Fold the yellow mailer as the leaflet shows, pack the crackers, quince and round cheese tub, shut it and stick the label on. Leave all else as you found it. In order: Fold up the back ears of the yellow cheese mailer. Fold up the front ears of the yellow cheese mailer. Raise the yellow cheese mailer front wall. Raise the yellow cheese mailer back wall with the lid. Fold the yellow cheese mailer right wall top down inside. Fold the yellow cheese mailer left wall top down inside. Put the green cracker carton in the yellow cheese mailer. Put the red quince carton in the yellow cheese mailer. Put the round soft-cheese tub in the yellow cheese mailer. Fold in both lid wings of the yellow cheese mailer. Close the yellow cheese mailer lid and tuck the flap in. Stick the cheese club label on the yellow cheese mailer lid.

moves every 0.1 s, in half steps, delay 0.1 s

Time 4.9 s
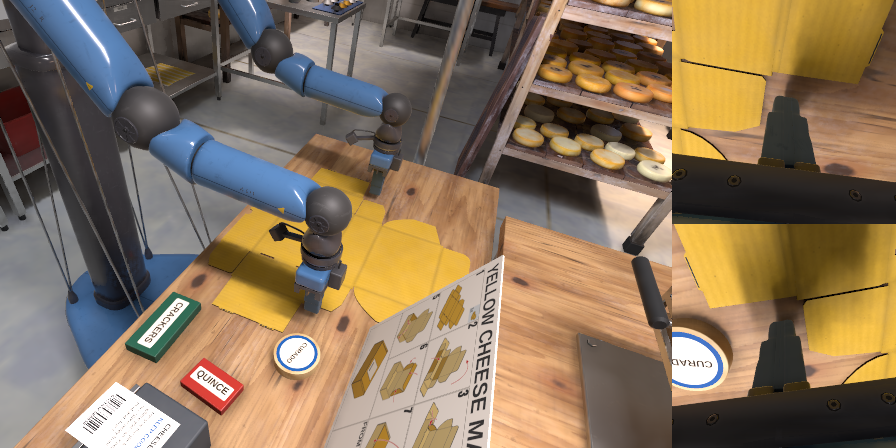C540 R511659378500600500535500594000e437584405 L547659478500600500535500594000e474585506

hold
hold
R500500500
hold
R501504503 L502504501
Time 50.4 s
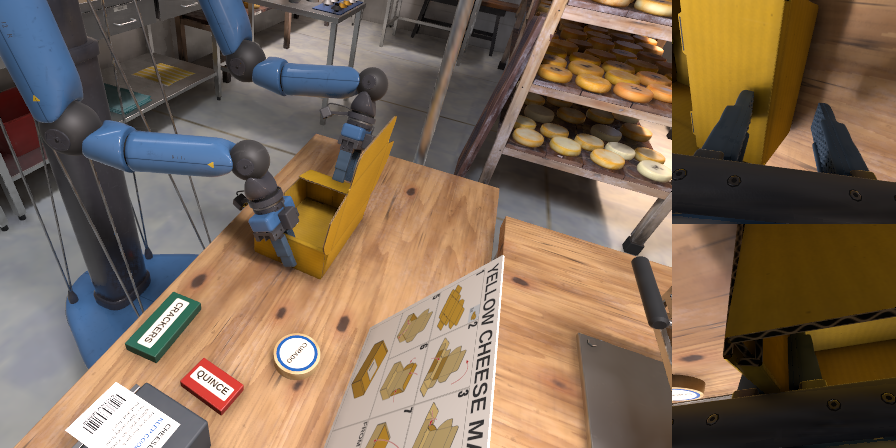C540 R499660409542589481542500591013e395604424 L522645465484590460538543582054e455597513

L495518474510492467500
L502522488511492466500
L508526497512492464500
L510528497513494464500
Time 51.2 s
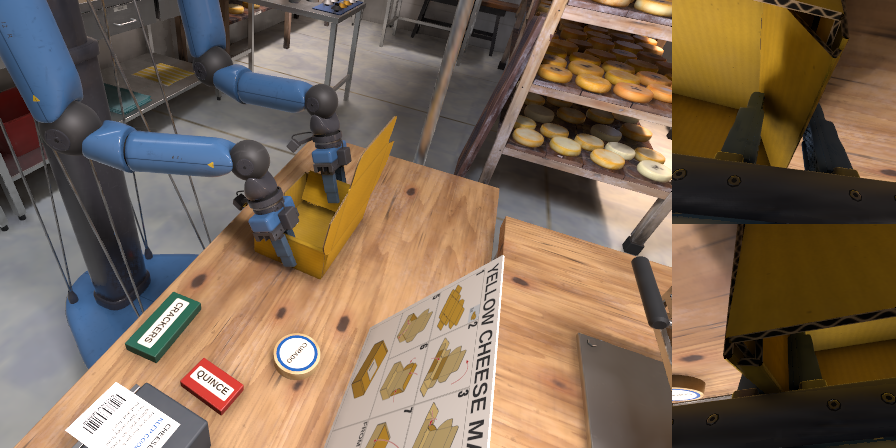C540 R499660409542589481542500591013e395604424 L522656460536590477543506590037e434603517

L507524509506500485500
L508512514504500495500
L509506516507500498500
L513500518508500497500
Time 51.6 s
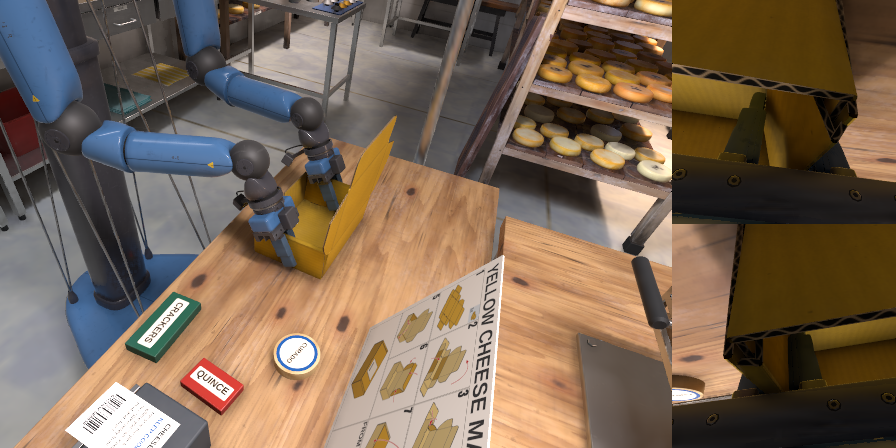C540 R499660409542589481542500591013e395604424 L523659462542589481542499591016e433604518

L508500512504500495500
hold
L506500507
hold
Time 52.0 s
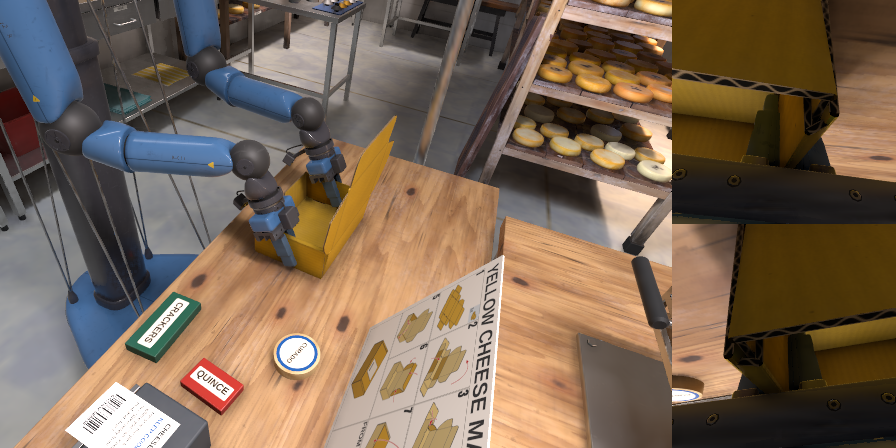C540 R499660409542589481542499591013e395604424 L524659463543588482542498591013e432604518

hold
hold
R500514496499502497507 L504500506505502498510
L506508507505502498507
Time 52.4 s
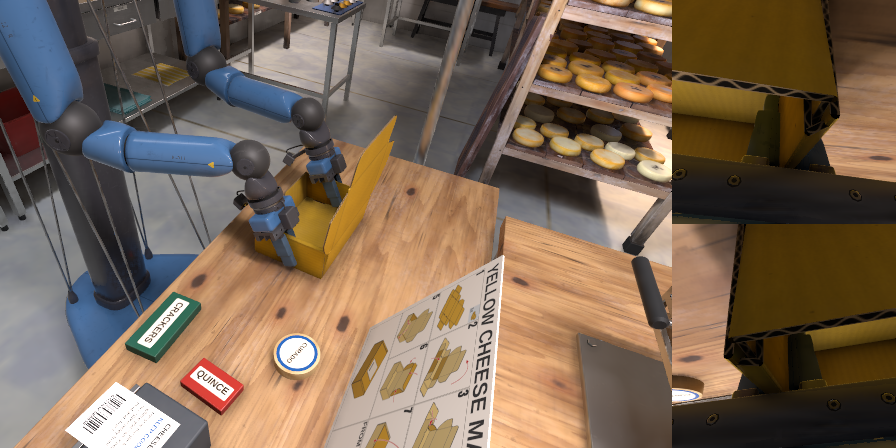C540 R499660409542589481542499591013e395604424 L524659463543588482542498591013e432604518

L505516508508502497500
L507522511513502494500
L508526514515502493500
L508516514514500492500
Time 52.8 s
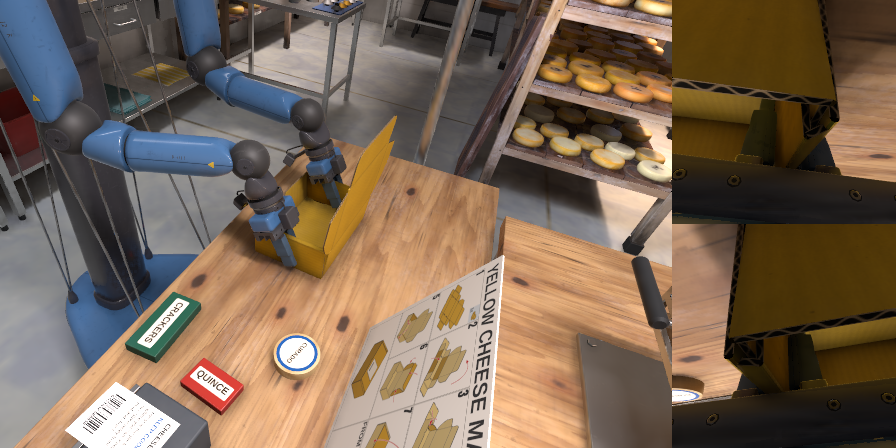C540 R499660409542589481542499591013e395604424 L524660463545588486543493590020e433603517

L508506512511500493500
L507504511
L507508509
L507514509
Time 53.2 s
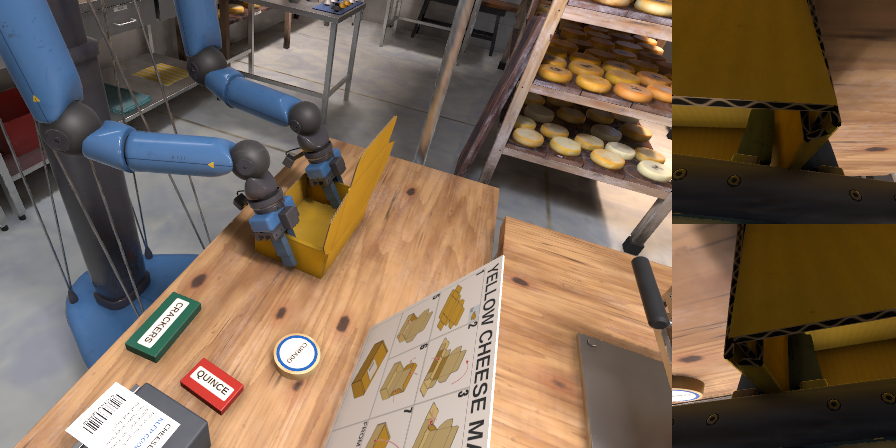C540 R499660409542589481542499591013e395604424 L524660464546588489543488589021e433603517

R500514496499502497513 L507524509
L507530509
L507534511
L507536511
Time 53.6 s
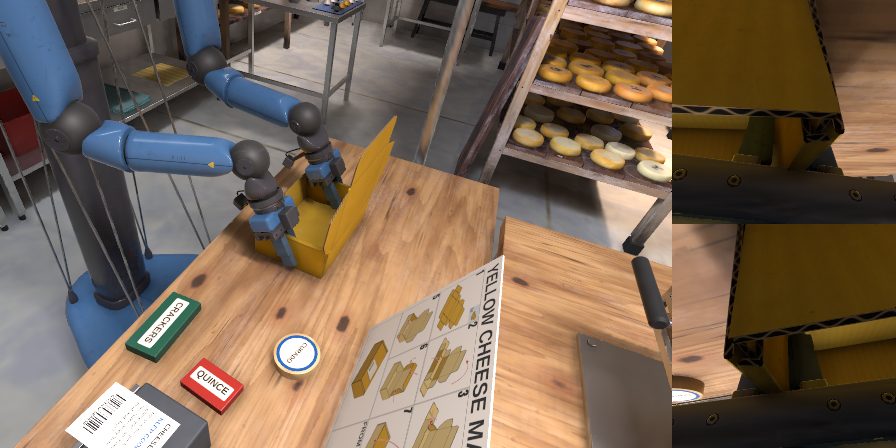C540 R499660409542589481542499591026e396604424 L524660464546588489543488589021e434603516

L507538511
L507538511
L507536511503498497505
R501514498498498499500 L507530509
